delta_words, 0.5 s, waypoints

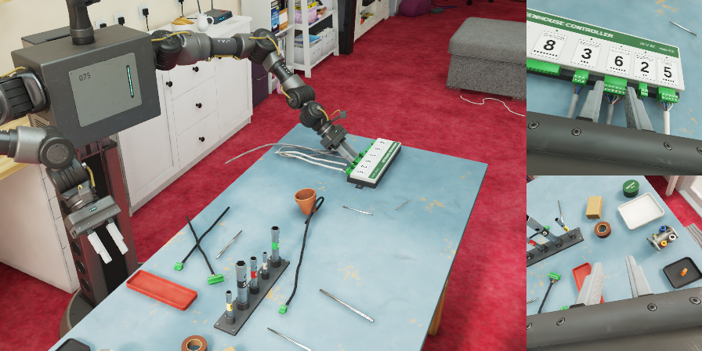R -348 764 928, 52 70 -48, -68 0 -74, 33. L 301 929 1638, 69 62 -38, -49 0 -87, 30. Base. Camera 966, -1 52 85, 100 2 0

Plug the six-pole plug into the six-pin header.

R right 2 down 1 near 1 tipaway 0 L away 1 tipnear 1 tipright 1 open 15 B501500499
